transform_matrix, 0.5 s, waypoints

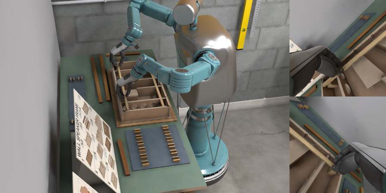R 502 -118 88, 0 0 -100, 100 -1 0, 7, tips 15 34 124, 21 57 125, 4 56 125. L 504 182 89, 0 0 -100, -100 1 0, 4, tips 15 -37 124, 21 -56 126, 4 -56 126. Base. Camera 679 1633 1197, -15 -78 -61, -98 19 1
right matrix: 0.009 1.000 0.001 0.502 1.000 -0.009 0.000 -0.118 0.000 0.001 -1.000 0.088; gripper: 0.007; thumb: 0.015 0.034 0.124; index: 0.021 0.057 0.125; middle: 0.004 0.056 0.125
left matrix: -0.005 -1.000 0.002 0.504 -1.000 0.005 -0.002 0.182 0.002 -0.002 -1.000 0.089; gripper: 0.004; thumb: 0.015 -0.037 0.124; index: 0.021 -0.056 0.126; middle: 0.004 -0.056 0.126
base: 0.000 0.000 0.000

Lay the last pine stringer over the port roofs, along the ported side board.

right matrix: 0.009 1.000 0.001 0.502 1.000 -0.009 0.001 -0.118 0.001 0.001 -1.000 0.086; gripper: 0.000; thumb: 0.015 0.042 0.125; index: 0.021 0.050 0.126; middle: 0.004 0.051 0.125
left matrix: -0.005 -1.000 0.002 0.504 -1.000 0.005 -0.001 0.182 0.001 -0.002 -1.000 0.087; gripper: 0.000; thumb: 0.016 -0.049 0.121; index: 0.020 -0.044 0.123; middle: 0.004 -0.047 0.124
